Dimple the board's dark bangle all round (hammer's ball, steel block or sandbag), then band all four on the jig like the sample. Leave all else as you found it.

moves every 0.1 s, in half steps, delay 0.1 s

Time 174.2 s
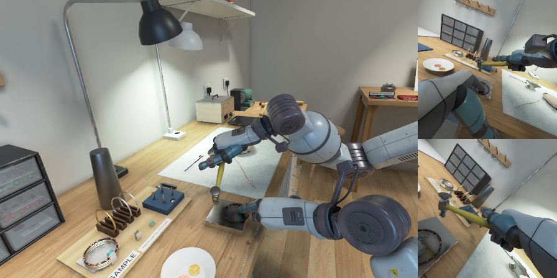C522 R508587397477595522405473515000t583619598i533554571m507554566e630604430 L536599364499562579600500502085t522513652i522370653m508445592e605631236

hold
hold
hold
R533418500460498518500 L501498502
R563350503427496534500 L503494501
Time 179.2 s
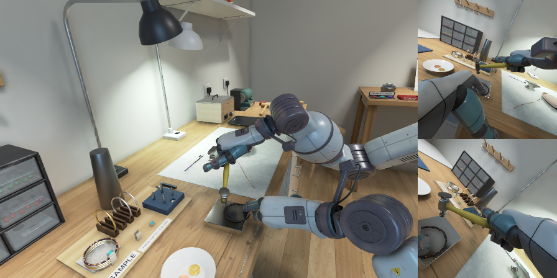C522 R510587395475595520404473508000t583619597i533554571m507554566e632605431 L537599365498562578600501501080t522514651i522381655m508445592e606632237

R512448504474500512500 L502502506500496496500
R531370509437498528500 L502498515500490496500
R536354513433498528500 L506498520499488498500i499501500
R524416508461498517500 L507502519499490498500
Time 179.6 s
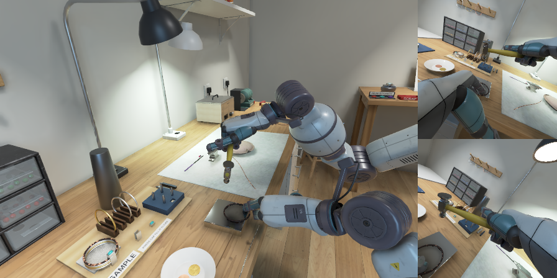C522 R513571395464593496407465515000t583619598i533554571m507554566e633607430 L537598366495562578600500506079t522514651i521382656m508445592e606633239

R493562500516498499500 L502506511499492498500i501495499
R470712498569500490500e561536511 Li501491498
R469746500582500488500e565540509 L498506501i500489497
R486650500551498494500 Li500490497
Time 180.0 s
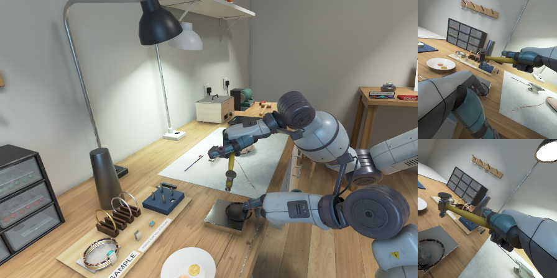C522 R511590396465593514407464507000t583619598i533554571m507554566e639611430 L537599368492563578599500510082t522514651i522376655m508445592e608635245

R492508491513492494500 Li499493497
R487434475495482482500
R481412470494480480500 Li499500500
R489436479495488489500 Li500501501
